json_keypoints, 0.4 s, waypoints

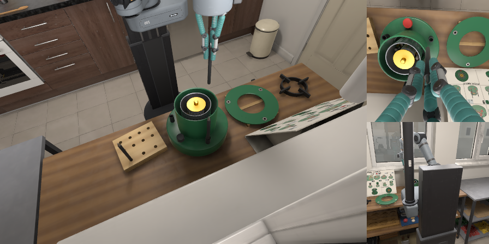R 561 89 333, 0 -1 -100, -71 71 -1, 11. Base. Camera 1011 -155 687, -56 15 -82, 38 92 -9
{"arm": {"points": [560.4, 89.5, 453.3, 571.7, 77.8, 333.4, 550.0, 99.5, 333.2]}, "base": [0.0, 0.0, 0.000]}

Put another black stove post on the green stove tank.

{"arm": {"points": [558.5, 100.1, 359.2, 566.9, 89.1, 239.2, 550.9, 111.9, 239.2]}, "base": [0.0, 0.1, 0.000]}
